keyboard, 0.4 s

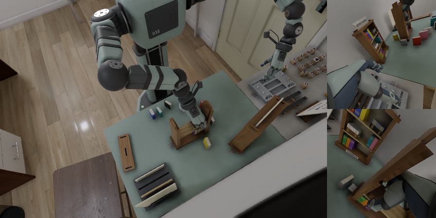R 94 778 333, 13 99 8, 47 1 -88, 37, tips 12 5 104, 12 73 105, 5 36 62, -9 34 55. L 418 751 565, -30 95 3, 13 1 99, 75, tips 13 5 105, 20 -83 105, 5 -84 105, -8 -34 55. Base. Camera 891, -8 89 46, 100 9 0

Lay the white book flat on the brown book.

R> a17 r14 w21 k8 e2 l2
